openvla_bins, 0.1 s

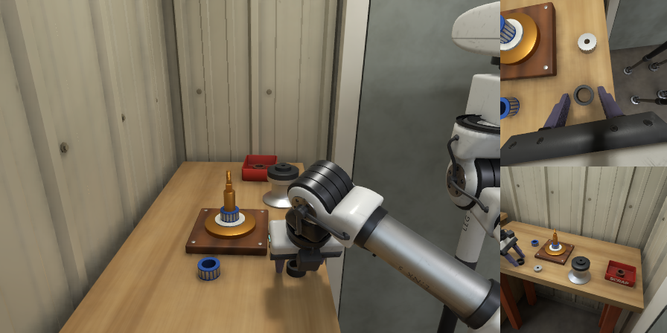R 83 174 610, -3 63 77, 100 -3 6, 52. Camera 1249, -1 -94 -35

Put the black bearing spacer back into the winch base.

128 128 128 128 128 128 28
